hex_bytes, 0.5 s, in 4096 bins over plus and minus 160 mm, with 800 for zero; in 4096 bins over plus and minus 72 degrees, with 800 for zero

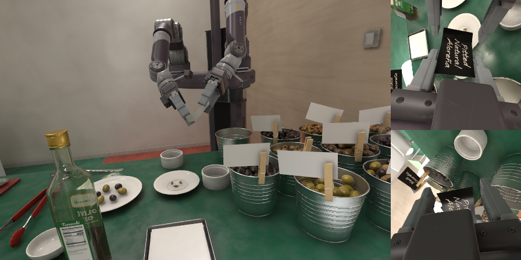R -39 166 702, 46 69 -56, 14 56 81, 74. L 23 131 711, -54 74 -40, 17 56 81, 56. Camera 376, -2 29 96, 100 7 0

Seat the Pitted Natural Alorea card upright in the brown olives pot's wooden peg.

8F191E4527DC7D37CE354800800800800800800701
